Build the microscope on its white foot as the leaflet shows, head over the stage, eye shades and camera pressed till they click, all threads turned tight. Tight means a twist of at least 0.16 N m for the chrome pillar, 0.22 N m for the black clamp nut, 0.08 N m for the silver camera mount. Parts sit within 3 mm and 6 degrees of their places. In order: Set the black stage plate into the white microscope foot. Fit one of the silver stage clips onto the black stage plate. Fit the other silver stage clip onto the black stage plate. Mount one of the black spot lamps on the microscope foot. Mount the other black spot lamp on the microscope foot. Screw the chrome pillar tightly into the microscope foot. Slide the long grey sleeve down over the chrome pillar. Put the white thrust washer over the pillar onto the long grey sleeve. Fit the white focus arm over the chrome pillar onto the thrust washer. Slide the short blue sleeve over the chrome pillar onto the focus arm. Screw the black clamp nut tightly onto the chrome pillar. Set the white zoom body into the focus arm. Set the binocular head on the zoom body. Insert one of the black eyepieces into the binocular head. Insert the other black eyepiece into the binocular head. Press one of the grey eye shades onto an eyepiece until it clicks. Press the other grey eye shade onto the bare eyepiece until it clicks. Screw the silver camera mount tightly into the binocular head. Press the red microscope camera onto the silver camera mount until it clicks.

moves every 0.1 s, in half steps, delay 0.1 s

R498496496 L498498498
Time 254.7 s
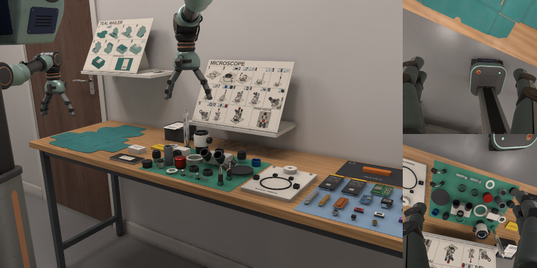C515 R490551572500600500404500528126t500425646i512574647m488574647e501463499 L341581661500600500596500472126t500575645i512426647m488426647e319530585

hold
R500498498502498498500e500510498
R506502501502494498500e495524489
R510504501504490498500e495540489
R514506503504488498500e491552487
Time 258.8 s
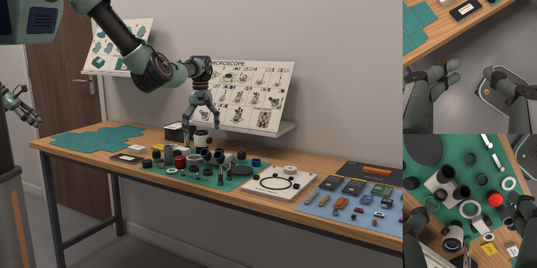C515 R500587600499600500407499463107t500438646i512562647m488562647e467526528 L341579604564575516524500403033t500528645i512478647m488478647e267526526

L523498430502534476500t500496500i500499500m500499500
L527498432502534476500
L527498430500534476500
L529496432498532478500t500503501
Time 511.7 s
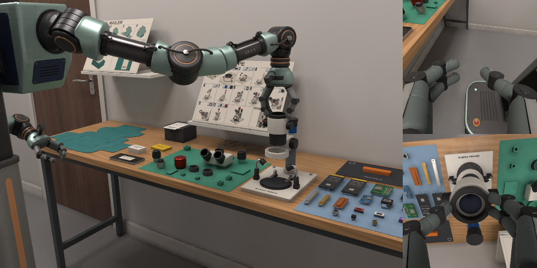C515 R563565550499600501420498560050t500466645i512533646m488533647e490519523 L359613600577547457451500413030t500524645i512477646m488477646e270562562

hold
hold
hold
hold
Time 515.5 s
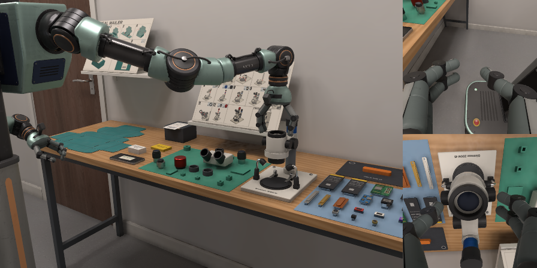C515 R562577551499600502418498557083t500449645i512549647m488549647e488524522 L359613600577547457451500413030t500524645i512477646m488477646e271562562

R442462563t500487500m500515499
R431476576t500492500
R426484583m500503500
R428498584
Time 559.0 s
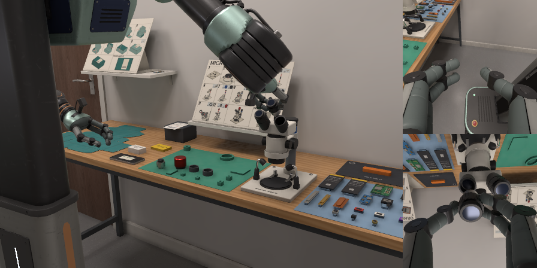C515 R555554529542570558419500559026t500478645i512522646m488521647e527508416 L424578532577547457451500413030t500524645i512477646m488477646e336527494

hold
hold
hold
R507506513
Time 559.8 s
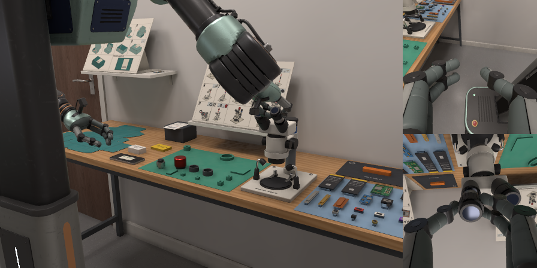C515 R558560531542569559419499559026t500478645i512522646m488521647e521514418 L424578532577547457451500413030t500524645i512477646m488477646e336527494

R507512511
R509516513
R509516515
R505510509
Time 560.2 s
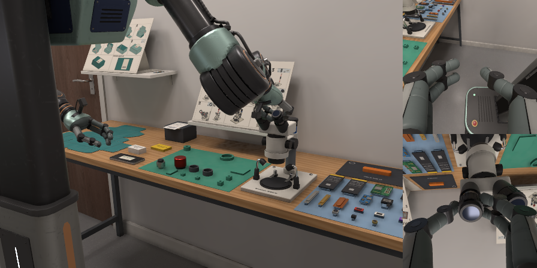C515 R560563533542569559419499559026t500478645i512522646m488521647e517520422 L424578532577547457451500413030t500524645i512477646m488477646e336527494

hold
hold
hold
hold
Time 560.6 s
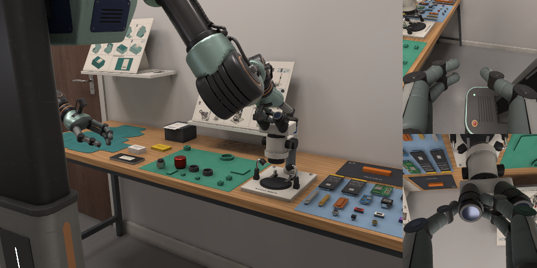C515 R561564534542569559419499559026t500478645i512521646m488520647e516522423 L424578532577547457451500413030t500524645i512477646m488477646e336527494

hold
Rt500506499i500496499m500495499
Rt500501500i500499500m500499500
Rt500498500i500501500m500502500
Rt500497500i500503500m500503500
Rt500497500i500504500m500504500
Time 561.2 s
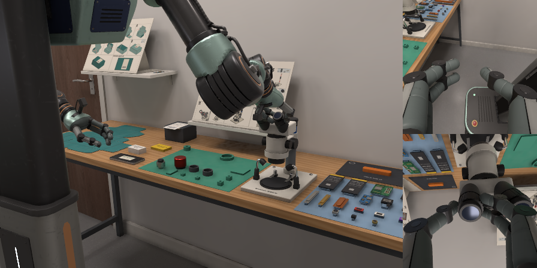C515 R561564534542569559419499559029t500476646i512522646m488521647e516522423 L424578532577547457451500413030t500524645i512477646m488477646e336527494

Rt500496500i500506500m500506500
Ri500506501
Ri500507501
hold
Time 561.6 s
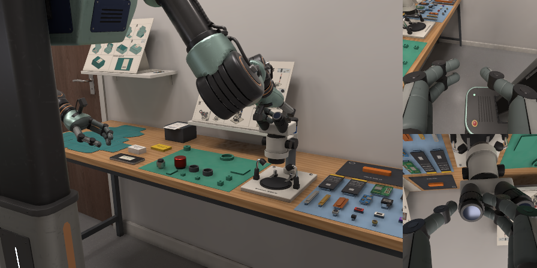C515 R561564534542569559419499559038t500472646i512527646m488527647e516522423 L424578532577547457451500413030t500524645i512477646m488477646e336527494

Rt500499500i500505500
hold
hold
hold
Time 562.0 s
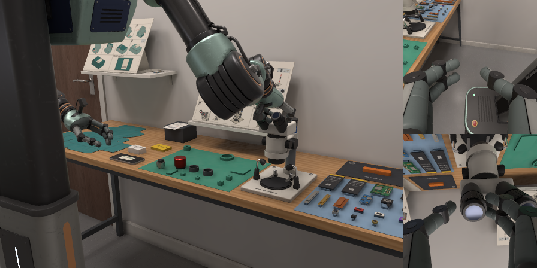C515 R561564534542569559419499559042t500471646i512531647m488528647e516522423 L424578532577547457451500413030t500524645i512477646m488477646e336527494

R487480487t500496500i500506500m500505500
R474464473500498500500t500495500i500506500
R460458472496492504500i500504500
R452466477491486507500i500498500
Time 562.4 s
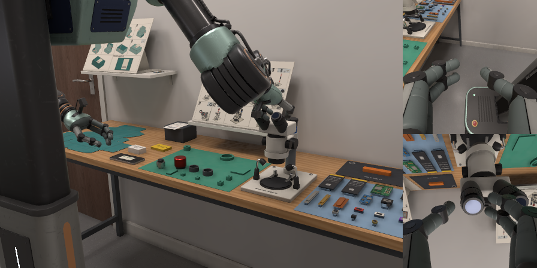C515 R559561532542569559419500558048t500468646i512535647m488531647e520517419 L424578532577547457451500413030t500524645i512477646m488477646e336527494

R449496491485480509500
R448530501481474510500
R447548509481472510500
R447552513481472508500
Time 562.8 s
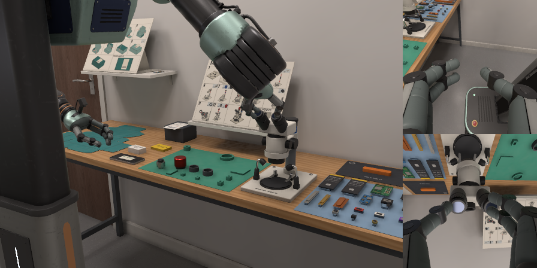C515 R548560529530577557412500547051t500466646i512534647m488533647e523513417 L425578532577547457451500413030t500524645i512477646m488477646e336527494

R448556517479470508500
R450560521477468508500
R451566529473466506500
R452570538472464503500
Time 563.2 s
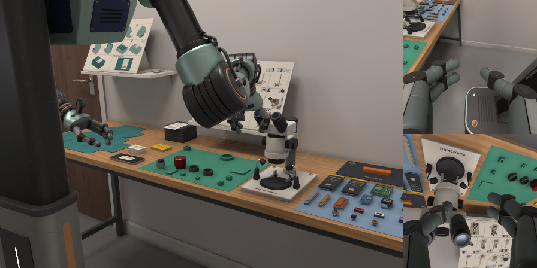C515 R537573532513586549404499526050t500466646i512534647m488533647e508528428 L424578532577547457451500413030t500524645i512477646m488477646e336527494

R455574552470462503500
R460576562470462501500
R465574569470462499500
R471574574470462497500
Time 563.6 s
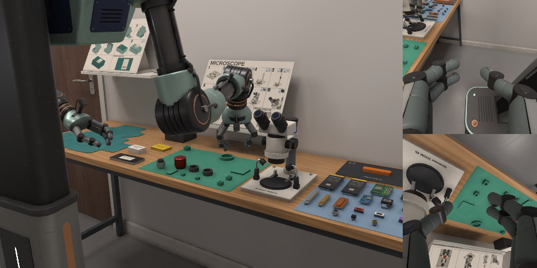C515 R527589542500595531400500500050t500466646i512534647m488533647e491540454 L424578532577547457452500413030t500524645i512477646m488477646e336527494

R477568576472464495500
R481562571476468494500
R486556565479472492500
R488550559483474492500
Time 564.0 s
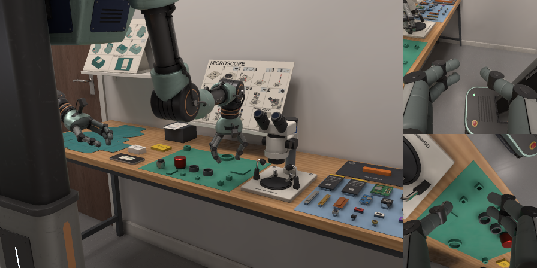C515 R522603558496599511403499474050t500466646i512534647m488533647e487537481 L424578532577547457452500413030t500524645i512477646m488477646e336527494

R490538545486480495500
R493526529490486495500
R497514514
R500504502
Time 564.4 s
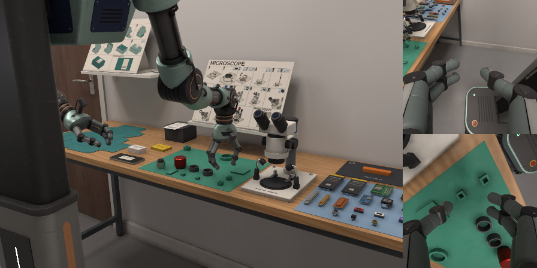C515 R520612568500600500408500460050t500466646i512534647m488533647e489530499 L424578532577547457452500413030t500524645i512477646m488477646e336527494

hold
hold
hold
hold
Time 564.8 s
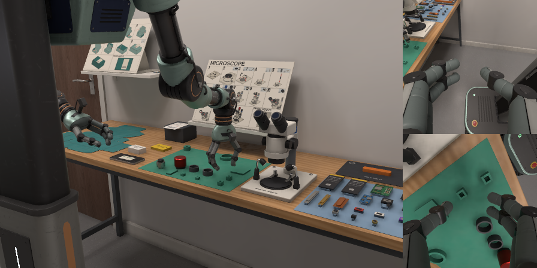C515 R520613569500600500409500459050t500466646i512534647m488533647e489529500 L424578532577547457451500413030t500524645i512477646m488477646e336527494

hold
R500498496
L500498498
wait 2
B501504500
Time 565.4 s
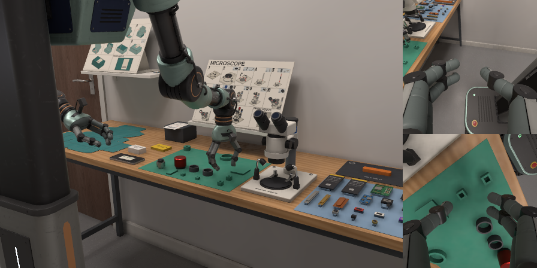C515 R520613569500600500409500459050t500466646i512534647m488533647e489530499 L424578532577547457451500413030t500524645i512477646m488477646e336527494

B504514500
B508529500
B511543500
B513553500
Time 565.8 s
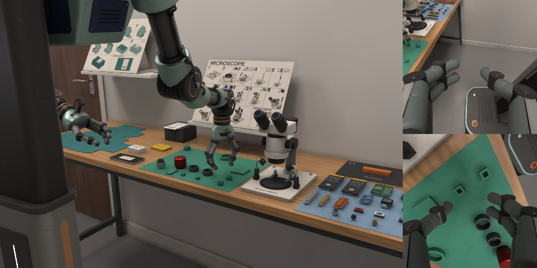C515 R517613571500600500409500459050t500466646i512534647m488533647e486529503 L422577535577547457452500413030t500524645i512477646m488477646e332527498

B514556500
B514553500
B512546500
B509533500
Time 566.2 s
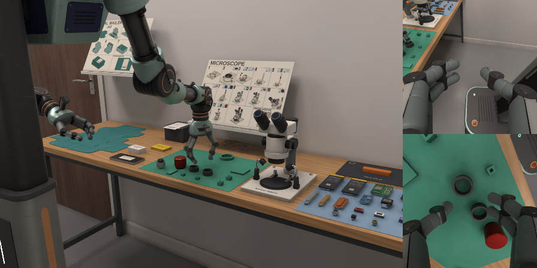C515 R498613589501600500409500459050t500466646i512534647m488533647e468529520 L402578553577546457451500413030t500524645i512477646m488477646e315527515

B505518500
hold
hold
hold
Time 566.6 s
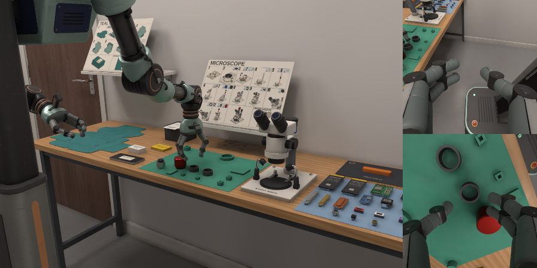C515 R491613596501600500409500459050t500466646i512534647m488533647e461530526 L395578560577546457451500413030t500524645i512477646m488477646e308527521

hold
hold
hold
hold
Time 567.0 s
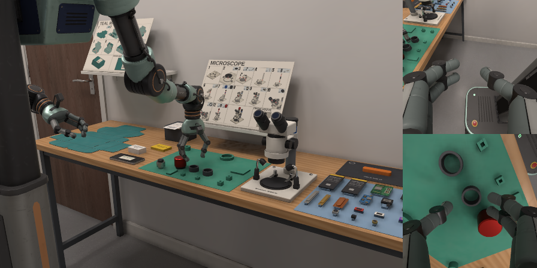C515 R492613595500600500409500459050t500466646i512534647m488533647e461530526 L397578558577547457451500413030t500524645i512477646m488477646e308527521

hold
hold
R502510496
R502520496
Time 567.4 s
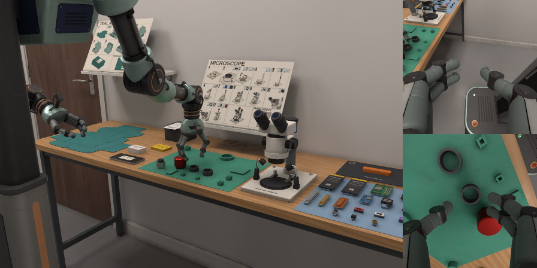C515 R492613595500600500409500459050t500466646i512534647m488533647e461530526 L396578559577547457451500413030t500524645i512477646m488477646e308527521

R502514496
hold
hold
hold
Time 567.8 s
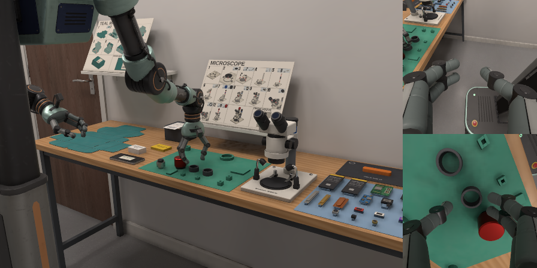C515 R492616595500600500409500459050t500466646i512534647m488533647e462529527 L396578559577547457451500413030t500524645i512477646m488477646e308527521

R498518498
R498536500
R498542502
R500534502
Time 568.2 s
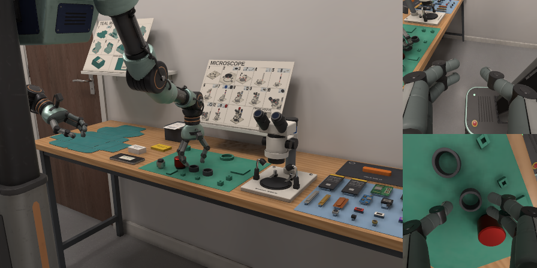C515 R492620595500600500409500459050t500466646i512534647m488533647e464527529 L396578559577547457451500413030t500524645i512477646m488477646e308527521

R498520500502500500500
R500506498
hold
hold
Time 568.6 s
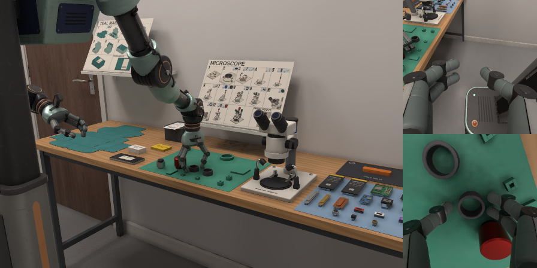C515 R492625596500600500409500459051t500466646i512534647m488533647e466525532 L396578559577547457451500413030t500524645i512477646m488477646e308527521

R498498498t500505500i500496500m500495500
Ri500495500
Rt500506500i500495500m500494500
Rt500506500i500495500m500494500
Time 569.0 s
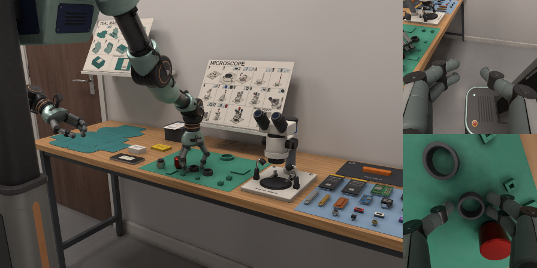C515 R492625595500600500409500459045t500469646i512531647m488530647e466525532 L396578559577547457451500413030t500524645i512477646m488477646e308527521

Rt500506500i500495500m500494500
Rt500506500i500495500m500494500
Rt500501500i500495500m500499500
Ri500495500
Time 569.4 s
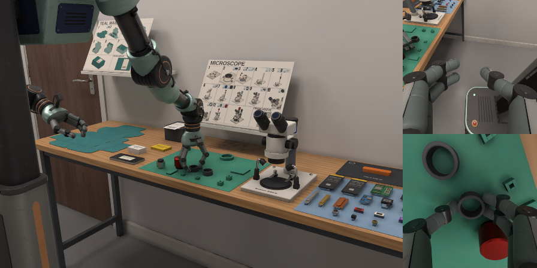C515 R492625595500600500409500459034t500474646i512526647m488525647e466525532 L396578559577547457451500413030t500524645i512477646m488477646e308527521

Rt500515495i500490497m500488496
Rt500530487i500481493m500477492
Rt500539479i500473488m500470487
Ri500472488
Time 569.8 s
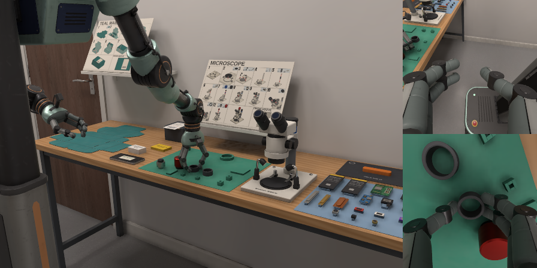C515 R492625595500600500409500459031t500476645i512524647m488524647e466525532 L396578559577547457451500413030t500524645i512477646m488477646e308527521

Rm500469487
Rt500535481
hold
R500496498
R502482496
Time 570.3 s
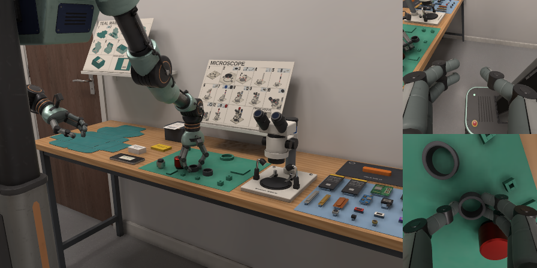C515 R492625595500600500409500459029t500478645i512524646m488524647e466525532 L396578559577547457451500413030t500524645i512477646m488477646e308527521

R505468490504502500500
R512458483508506501500
R518450476512510501500
R527442470514514501500
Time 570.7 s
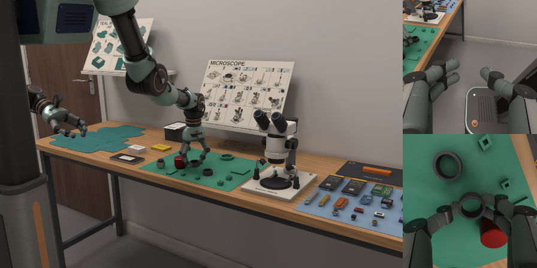C515 R494618594500600504408502462029t500478645i512524646m488524647e463530525 L396578559577547457451500413030t500524645i512477646m488477646e308527521

R529438467518518500500
R536430459522520500500
R540424456524522498500
R545418454524524498500
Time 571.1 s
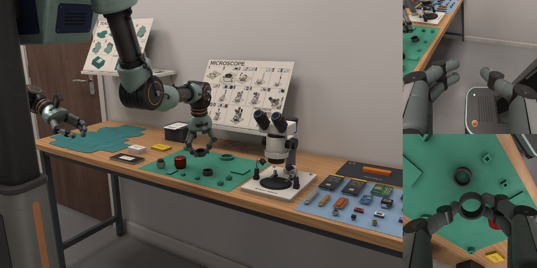C515 R501604586501598518403506475029t500478645i512524646m488524647e461537509 L396578559577547457451500413030t500524645i512477646m488477646e308527521

R545414452526526496500
R543416452526526496500
R543414452527526494500
R543416454525526494500
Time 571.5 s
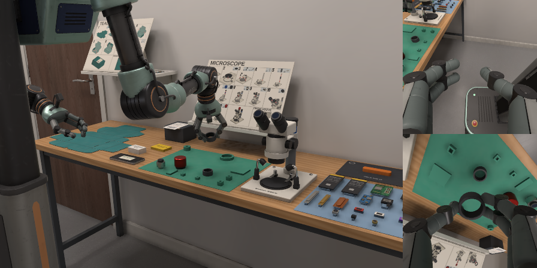C515 R510587577509593535401512495029t500478645i512524646m488524647e466539489 L396578559577547457451500413030t500524645i512477646m488477646e308527521

R543418454525526492500
R541418454525526492500
R541418454525526492500
R538424457523526492500
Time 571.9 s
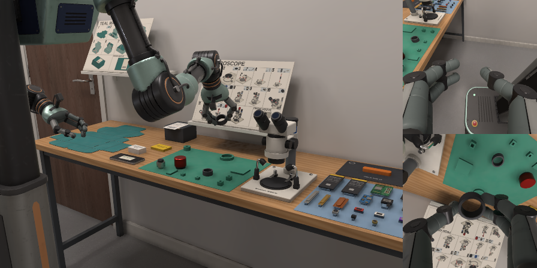C515 R519569568522585548403516516029t500478645i512524646m488524647e478534468 L396578559577547457451500413030t500524645i512477646m488477646e308527521

R534428461521524490500
R529436467519522492500
R525444470517520494500
R522454476513516493500
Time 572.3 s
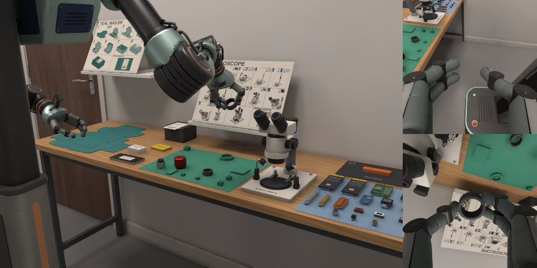C515 R527555560536576555408518535029t500478645i512524646m488524647e494518451 L396578559577547457451500413030t500524645i512477646m488477646e308527521

R516466483509512495500
R507482491
R502492496502502498500
hold
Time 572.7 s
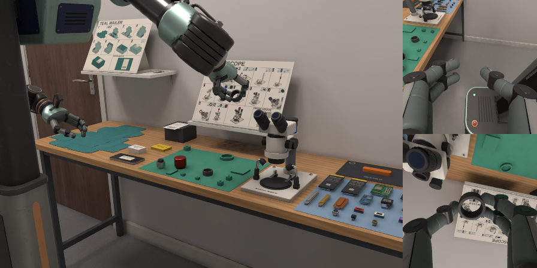C515 R530549557542572556411519542029t500478645i512524646m488524647e504504445 L396578559577547457451500413030t500524645i512477646m488477646e308527521

Rt500535482i500471487
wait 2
R498498500
R496498502
hold
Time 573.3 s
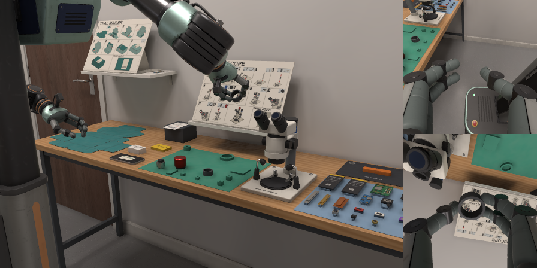C515 R530549557542571556411519542029t500478645i512523646m488524646e504503445 L396578559577547457451500413030t500524645i512477646m488477646e308527521

hold
hold
B498496500
B491486500
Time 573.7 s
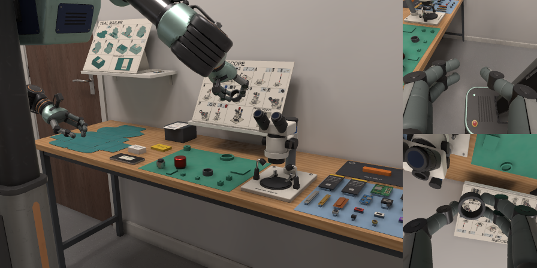C515 R530549557542571556411519542029t500478645i512523646m488524646e504504445 L396578559577547457451500413030t500524645i512477646m488477646e308527521

B482473500
B475462500
B473459500
R507500485 B477464500
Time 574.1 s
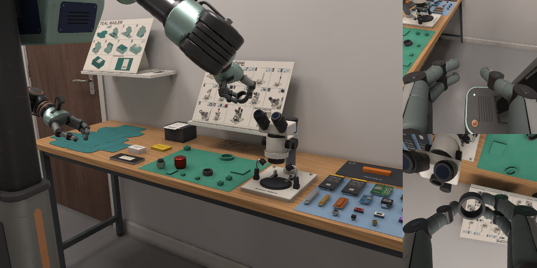C515 R536549546542571556411519542029t500478645i512523646m488524646e509504435 L402578547577546457451500413030t500524645i512477646m488477646e313527511

B484475500
hold
hold
hold
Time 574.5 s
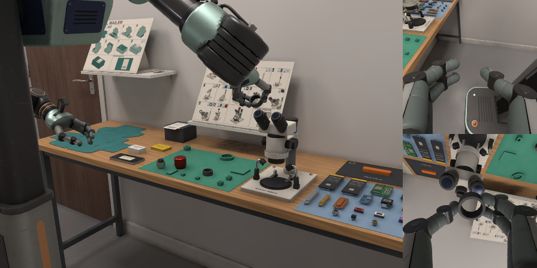C515 R542549533542571557411518542029t500478645i512523646m488524646e515505423 L409577535577547458452501412030t500524645i512477646m488477646e320527499

hold
hold
hold
hold
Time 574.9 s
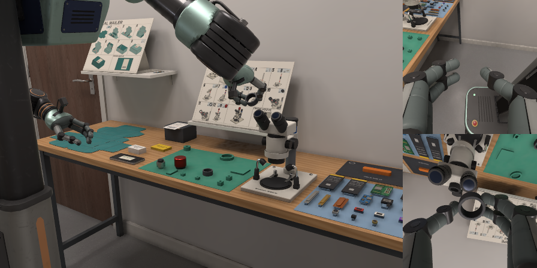C515 R541549537542571556411519542029t500478645i512523646m488524646e515504424 L407578538577547457451500413030t500524645i512477646m488477646e319527500

hold
hold
hold
R498500502
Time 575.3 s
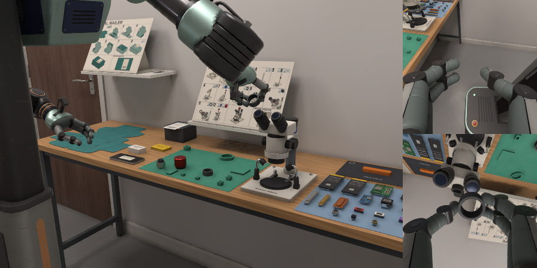C515 R541549536542571556411519542029t500478645i512523646m488524647e515504424 L408578537577547457451500413030t500524645i512477646m488477646e320527500

R504514500
R506528503
R506532505
R501526506
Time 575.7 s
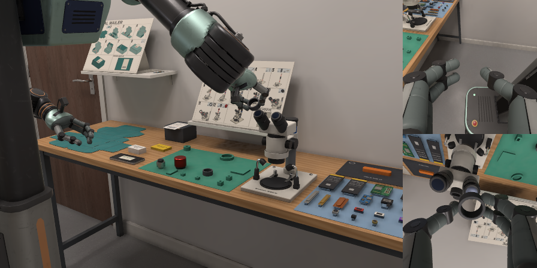C515 R542553537542571556411519542029t500478645i512523646m488524646e511509424 L408578537577547457451500413030t500524645i512477646m488477646e319527500

R500516504
hold
hold
hold
